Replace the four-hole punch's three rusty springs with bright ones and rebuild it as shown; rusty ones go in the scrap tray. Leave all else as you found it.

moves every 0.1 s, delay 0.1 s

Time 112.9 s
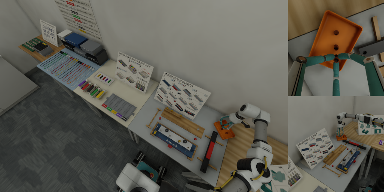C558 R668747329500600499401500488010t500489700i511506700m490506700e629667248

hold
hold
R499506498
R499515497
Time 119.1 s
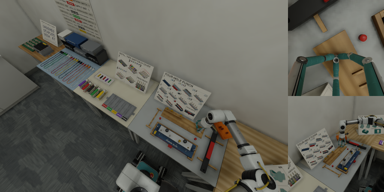C558 R618756323500600500400500505010t500489701i510506701m490506701e634672236

R498493499
R497486497
R490477490
R483472480
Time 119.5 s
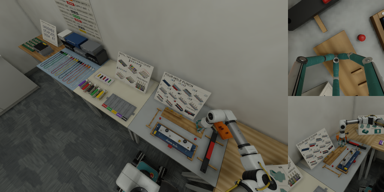C558 R618753323500600500400500505010t500489701i510506701m490506701e634672236

R473471469e509486475
R466473460
R462477455
R460481453
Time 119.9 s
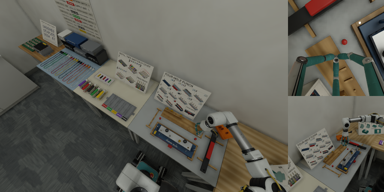C558 R609744313501600501400501505010t500489701i510506701m490506701e636667229

R459484452
R459487452
R460492453
R464496457499500501500
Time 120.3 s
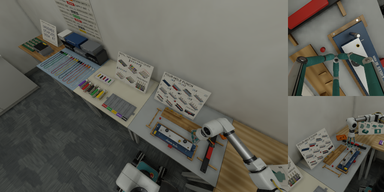C558 R596739297501600501400501505010t500489701i510506701m490506701e639666220

R471502467e502500483
R480506478
R488506488
hold
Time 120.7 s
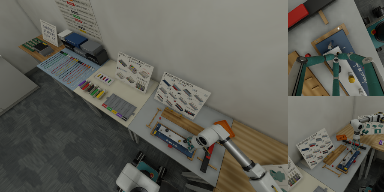C558 R587741286500600500400500505010t500489701i510506701m490506701e639666215

hold
hold
hold
R496503501496500494500
R493507503492500488500
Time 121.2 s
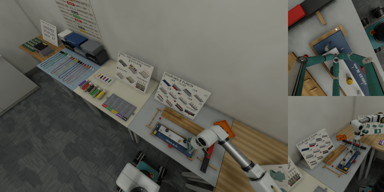C558 R586741285500600500400500505010t500489701i510506701m490506701e639666215

R492509505490500485500
R493507505492500487500
R496504502495500491500
R499502499
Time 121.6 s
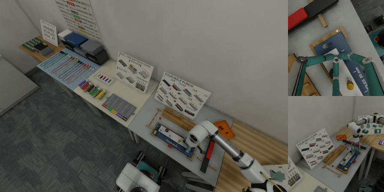C558 R585744286513599491401514505010t500489701i510506701m490506701e637667229

R502502497501500500500
R504501495503500505500
R504501495506500510500
R504501496508500513500
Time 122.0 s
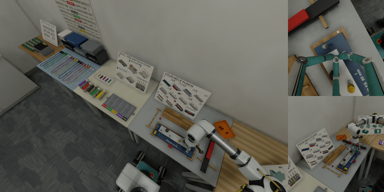C558 R586745285515598490401516505010t500489701i510506701m490506701e637667229

R503501498507500510500t500500498i500499498m501499499
R501500498505500506500t500500497i501500497m502499497
Rt500499497i502500497
Rt500500498i500499498m504497497
